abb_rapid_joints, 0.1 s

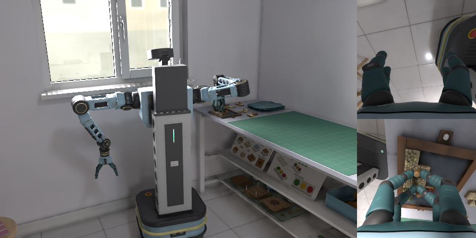R joints 72 125 -64 134 -75 91 -100, 246 -443 786, 0 0 -100, 35 -94 0, 9, tips 19 -12 131, 19 14 131, -19 7 131, -19 -6 131. L joints 55 104 -134 127 -156 32 -30, 101 394 457, 0 0 -100, 0 -100 0, 112, tips 19 66 131, 19 -66 131, -19 -66 131, -19 66 131. Torso joints 453. Base. Camera -1837 407 1365, 93 -24 -28, -26 -97 -2
T_ROB_R: MoveAbsJ [72.1,125.4,-64.1,133.9,-74.7,90.9,-99.8], vmax, fine, tool0;
T_ROB_R: g_MoveTo 9.1;
T_ROB_R: Set_thumb [18.6,-11.8,131.0];
T_ROB_R: Set_index [18.6,13.5,131.2];
T_ROB_R: Set_middle [-18.6,7.3,130.8];
T_ROB_R: Set_ring [-18.6,-6.4,131.0];
T_ROB_L: MoveAbsJ [55.2,103.7,-133.7,127.4,-156.3,31.6,-30.2], vmax, fine, tool0;
T_ROB_L: g_MoveTo 111.7;
T_ROB_L: Set_thumb [18.6,66.1,131.1];
T_ROB_L: Set_index [18.6,-66.1,131.0];
T_ROB_L: Set_middle [-18.6,-66.1,131.0];
T_ROB_L: Set_ring [-18.6,66.1,131.0];
Set_torso [452.7];
Set_base [0.0,0.0,0.0];

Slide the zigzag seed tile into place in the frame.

T_ROB_R: MoveAbsJ [72.5,125.0,-61.7,133.1,-73.2,93.2,-99.7], vmax, fine, tool0;
T_ROB_R: g_MoveTo 19.4;
T_ROB_R: Set_thumb [18.6,-18.7,131.0];
T_ROB_R: Set_index [18.6,21.1,131.1];
T_ROB_R: Set_middle [-18.6,15.8,130.8];
T_ROB_R: Set_ring [-18.6,-14.8,131.0];
